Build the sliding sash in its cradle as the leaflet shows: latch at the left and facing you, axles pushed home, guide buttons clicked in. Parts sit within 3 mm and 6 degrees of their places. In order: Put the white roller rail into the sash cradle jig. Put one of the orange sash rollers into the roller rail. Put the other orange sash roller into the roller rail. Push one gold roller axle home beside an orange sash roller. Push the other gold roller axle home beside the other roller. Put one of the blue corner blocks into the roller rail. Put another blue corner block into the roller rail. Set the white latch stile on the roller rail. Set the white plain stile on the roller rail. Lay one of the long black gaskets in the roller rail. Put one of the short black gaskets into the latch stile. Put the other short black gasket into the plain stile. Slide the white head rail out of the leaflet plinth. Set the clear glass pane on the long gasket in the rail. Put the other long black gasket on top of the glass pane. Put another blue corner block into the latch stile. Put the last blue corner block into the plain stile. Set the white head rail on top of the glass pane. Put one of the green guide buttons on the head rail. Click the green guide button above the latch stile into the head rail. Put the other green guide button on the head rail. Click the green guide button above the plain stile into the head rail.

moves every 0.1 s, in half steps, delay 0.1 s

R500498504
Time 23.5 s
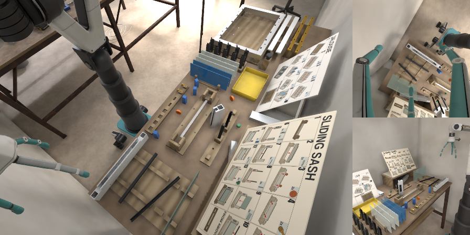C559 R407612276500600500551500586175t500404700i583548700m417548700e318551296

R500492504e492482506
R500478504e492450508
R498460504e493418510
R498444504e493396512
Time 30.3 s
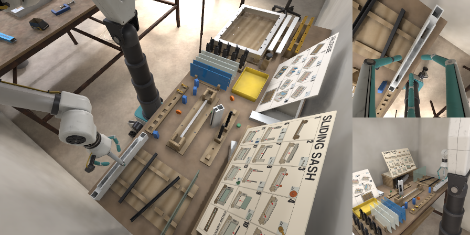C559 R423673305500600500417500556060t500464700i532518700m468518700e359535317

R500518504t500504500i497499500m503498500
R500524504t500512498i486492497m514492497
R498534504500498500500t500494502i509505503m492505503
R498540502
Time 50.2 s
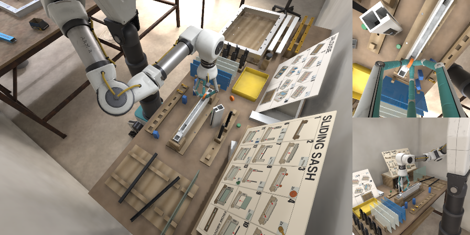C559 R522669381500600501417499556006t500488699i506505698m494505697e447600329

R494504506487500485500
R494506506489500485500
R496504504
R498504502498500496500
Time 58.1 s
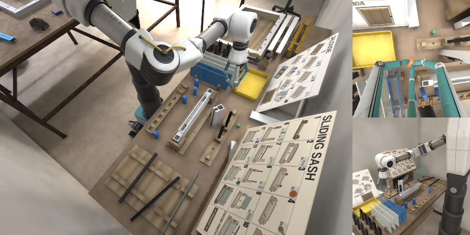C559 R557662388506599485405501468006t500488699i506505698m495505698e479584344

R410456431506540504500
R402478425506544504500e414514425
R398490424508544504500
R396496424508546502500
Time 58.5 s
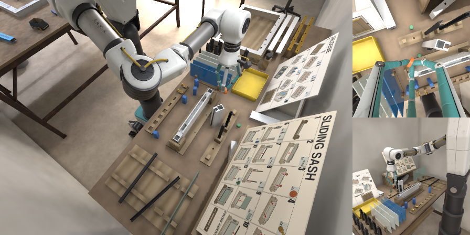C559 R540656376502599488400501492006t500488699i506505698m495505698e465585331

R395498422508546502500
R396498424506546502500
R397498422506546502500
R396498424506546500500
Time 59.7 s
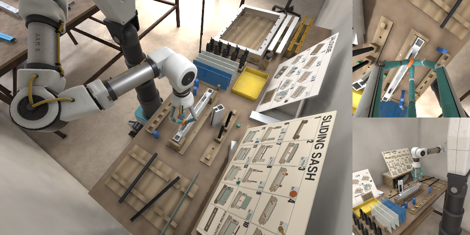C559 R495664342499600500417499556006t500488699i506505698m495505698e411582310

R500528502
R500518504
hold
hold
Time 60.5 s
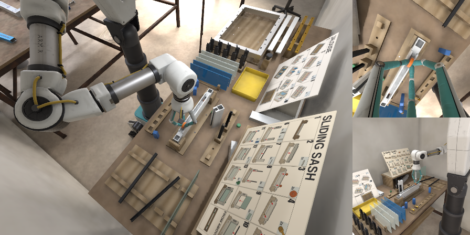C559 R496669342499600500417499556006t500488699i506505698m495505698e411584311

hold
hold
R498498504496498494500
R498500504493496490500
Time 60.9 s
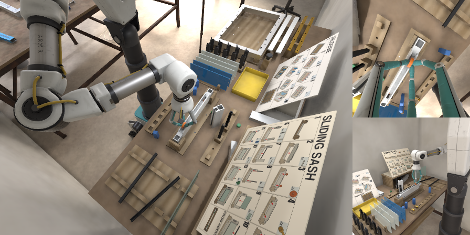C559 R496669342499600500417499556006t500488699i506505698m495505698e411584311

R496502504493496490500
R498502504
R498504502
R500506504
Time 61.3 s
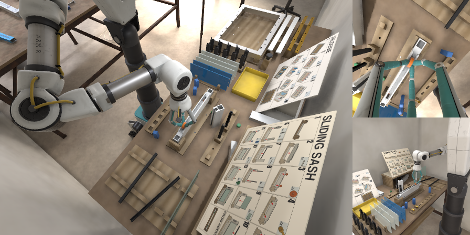C559 R496669342504600497417505555006t500488699i506505698m495505698e409584311

hold
hold
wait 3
Rt500504499i497497499m502497499
Rt500501500i500500501m500500501
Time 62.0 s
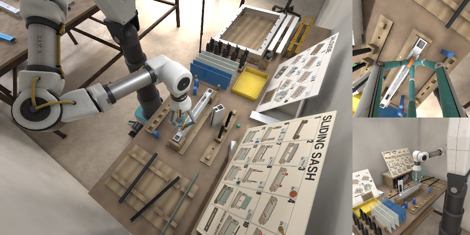C559 R496670342504600497417505555006t500488699i506505698m495505698e409585311

Rt500499500i501500500m499500500
Rt500498500i502501500m499501500
Rt500498499i502501499m498501499
Rt500498500i503501500m497501500
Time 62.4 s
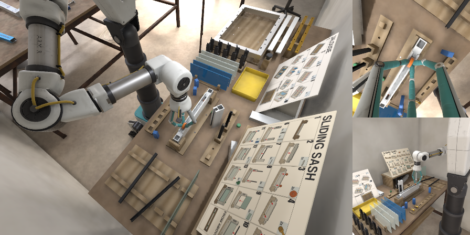C559 R496670342504600497417505555010t500485699i507507698m494507698e409585311

hold
Ri504501501m495501501
Ri504501501m495501501
Ri504501501m495501501
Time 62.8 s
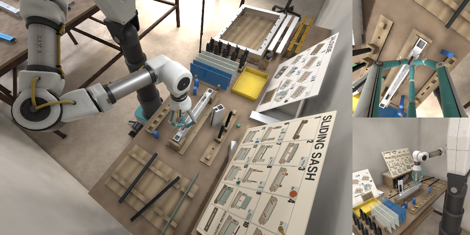C559 R496670342504600497417505555014t500484699i510507698m491507699e409585311

hold
hold
Rm499500500
Rt500499500i501500500
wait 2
Re498486494
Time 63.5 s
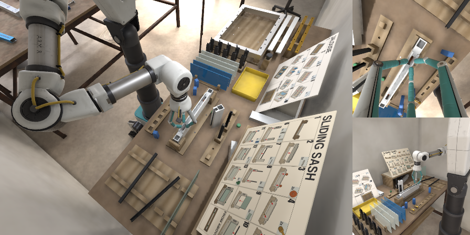C559 R496670342504600497417505555021t500483699i514508699m486508699e409585311

Re505468486
Re513450479
Re517442477
Re519438477
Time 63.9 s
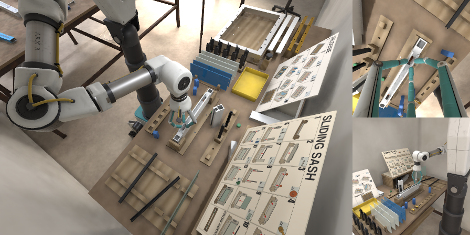C559 R496670342504600497416505555021t500483699i515508699m486508699e410581310

Re519440479
Re521438481
Re521442485
Re523442487
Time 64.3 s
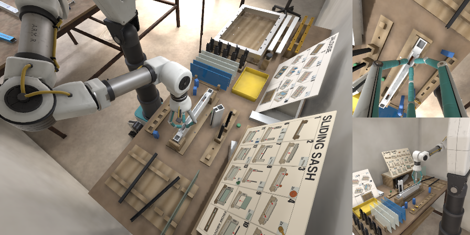C559 R496670342504600497417505555021t500483699i515508699m486508699e415571306

Re525440489
Re528440490
Re528440492
Re528440494
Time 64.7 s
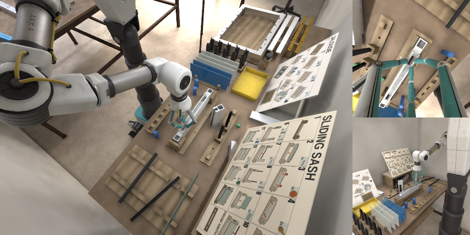C559 R496670342504600497417505555021t500483699i515508699m486508699e420561304

Re534440498
Re536436500
Re542434504
Re544430506
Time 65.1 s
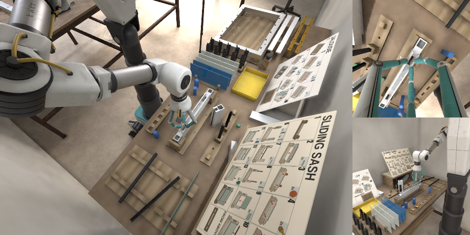C559 R496670342504600497416505555021t500483699i515508699m486508699e426550304

R498482504500502500500e530434506
R498458506500506502500
R497450518502524504500
R496458534504546508500
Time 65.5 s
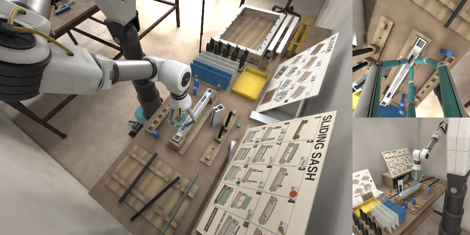C559 R496665343504600497419505559021t500483699i515508699m486508699e432538305

R495478548509564510500
R495496556511572509500
R493506558510574507500
R491508557512576507500e506524502
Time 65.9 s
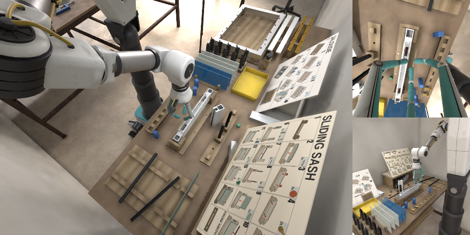C559 R495663352498600502448497586021t500483699i515508699m486508699e434540305

R489510557512576505500
R491510555514576503500
R489512557514576501500
R491510555514576499500
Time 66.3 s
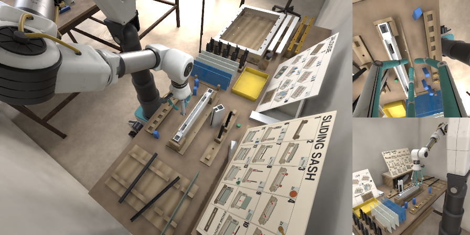C559 R493665360498600510486490599021t500483699i515508699m486508699e435543305

R489510557514576499500
R489510557514576497500e462540494
R487510557514574495500e458546496
R487510557514574493500
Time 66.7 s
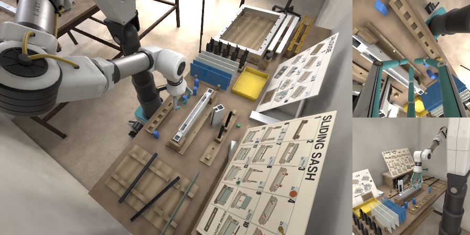C559 R492667370505598517530482594021t500483699i515508699m486508699e430550304

R487510557512576493500
R491510557512576491500
R507510552509576489500
R529510546509576487500
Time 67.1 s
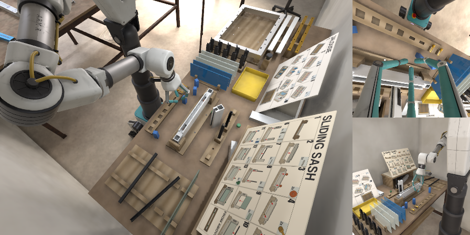C559 R491670380519597518570474566021t500483699i515508699m486508699e422564305

R546510543507576488500
R557512547507576486500e520582529
R555512559505576486500e538592542
R548510573503576484500e551604555
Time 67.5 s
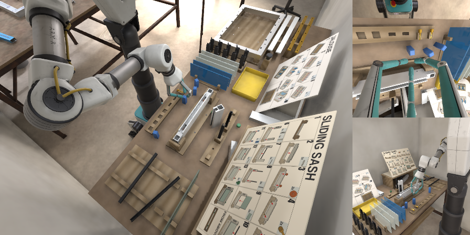C559 R501672387532594510590466528021t500483699i515508699m486508699e426579310

R531510590501576484500e558620575
R512512604501578484500e557634597
R482512607499578484500e544640614
R452512601497578484500e521640627
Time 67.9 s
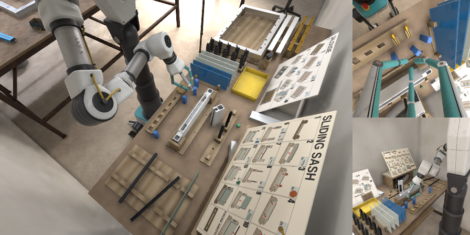C559 R505674402541591494590458486021t500483699i515508699m486508699e437601326

R422514576495572486500e496618614
R424514544495554490500e486574575
R451510517
hold
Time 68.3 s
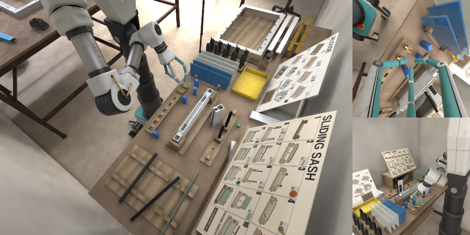C559 R494676411542588478578453459021t500483699i515508699m486508699e437615340

hold
hold
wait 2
R500498502
Re504494494
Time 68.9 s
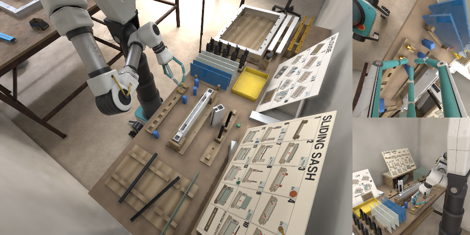C559 R493676411542588477577452457021t500483699i515508699m486508699e437617342

Re529478486
R500498504e559460481
Re579444480
Re585438481
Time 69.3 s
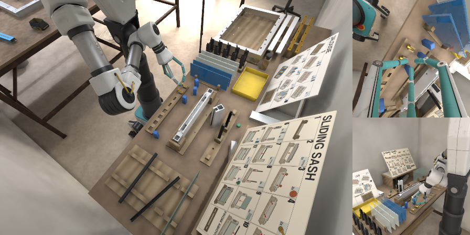C559 R493676411542588477577452458021t500483699i515508699m486508699e445611340

R498498502500502500500e587432487
Re588430493
Re588426499
Re586424505
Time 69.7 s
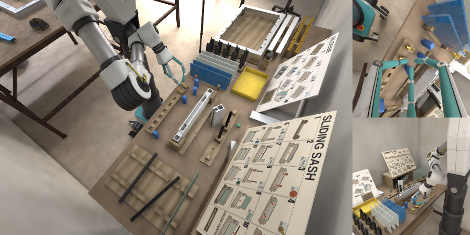C559 R493676411543587477576451457021t500483699i515508699m486508699e460600339

Re587420511
Re587418519
R502498502e579422524
R510492507e547452515
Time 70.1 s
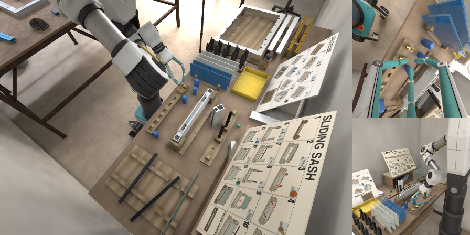C559 R493676411543587477576451457021t500483699i515508699m486508699e476587342

R519484515e512486505
R515478519500506500500e496510504
R505478518498510498500e497520512
R491492513498512498500
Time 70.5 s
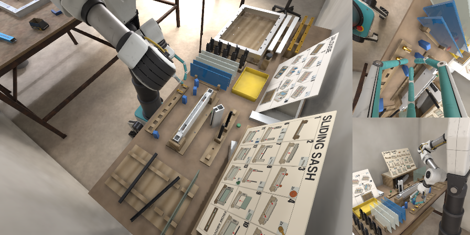C559 R495674413542588476575452456021t500483699i515508699m486508699e478585344

R474508503498512498500
R459524490498512498500
R459526486
R473518491
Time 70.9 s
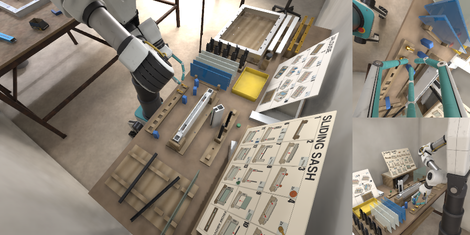C559 R491676412541587472572450451021t500483699i515508699m486508699e476591346

hold
hold
hold
hold
hold
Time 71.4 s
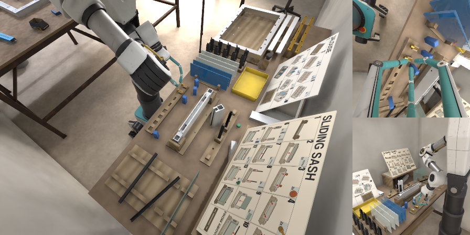C559 R489677411541587472571450450021t500483699i515508699m486508699e474593345

R500498500
R504498496 B497501500
R507498490 B494503500
R511498485e499480482 B491505500
R513498481e499476478 B490505500
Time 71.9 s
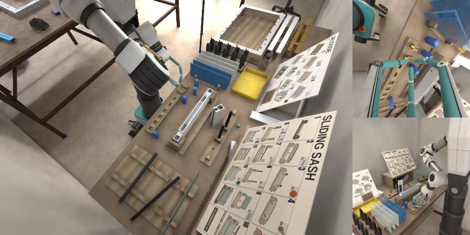C559 R488677411541587472571450450021t500483699i515508699m486508699e473592346

R519498477e497472474 B488506500
R519498473 B487506500
R519498473 B487506500
R517498477 B489505500
